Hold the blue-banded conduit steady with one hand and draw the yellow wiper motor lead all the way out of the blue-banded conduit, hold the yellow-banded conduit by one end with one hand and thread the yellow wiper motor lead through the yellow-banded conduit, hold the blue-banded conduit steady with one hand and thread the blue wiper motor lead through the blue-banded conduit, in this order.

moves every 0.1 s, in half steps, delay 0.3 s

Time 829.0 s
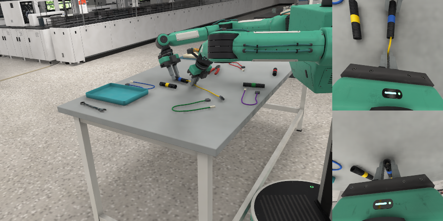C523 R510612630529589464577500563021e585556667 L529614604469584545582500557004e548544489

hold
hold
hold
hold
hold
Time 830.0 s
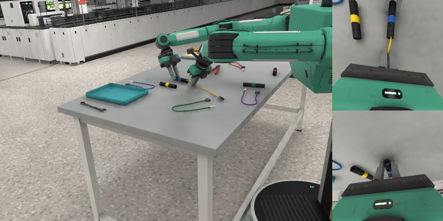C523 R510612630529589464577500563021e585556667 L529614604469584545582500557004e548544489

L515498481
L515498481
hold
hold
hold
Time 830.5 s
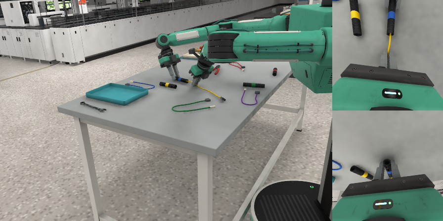C523 R510612630529589464577500563021e585556667 L532613601468584545582500557004e547543486

L506498494
hold
L506498494
hold
hold
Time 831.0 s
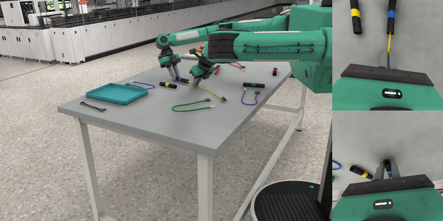C523 R510612630529588464577500563021e585556667 L532613601468584545582500557004e547543486

hold
hold
L502498500500496500500
L498498506500492500500
L500498506
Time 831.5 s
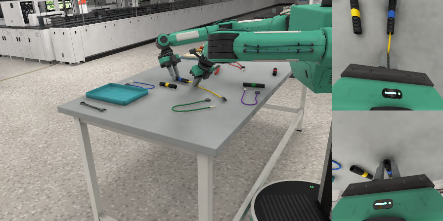C523 R510612630529588464577500563021e585556667 L532614601468584545582500557004e547543486

hold
hold
hold
hold
hold
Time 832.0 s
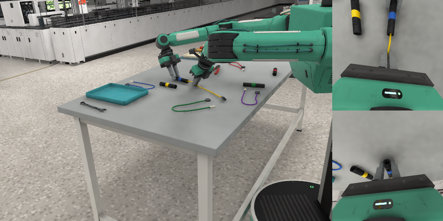C523 R510612630529589464577500563021e585556667 L531614603467584544580500560004e548544488

R502496500491500513500 L500498498500502500500
R500494500480500525500 L500498500500504500500
R502494500476500530500
R502494498476500528500
R502496498485500519500 L507498490
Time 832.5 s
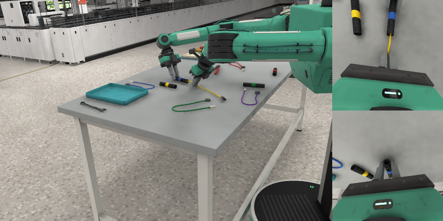C523 R509612630522589459577510563021e589557670 L531614603468584544581500559004e548544488

L511498483
L516498479
L518498479
R500496504
L511500491
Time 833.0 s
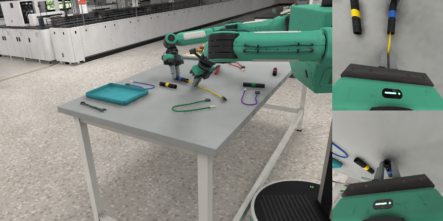C523 R510611630510585449574528561021e595559675 L532613601467583545581500559004e547544486

hold
hold
hold
hold
hold
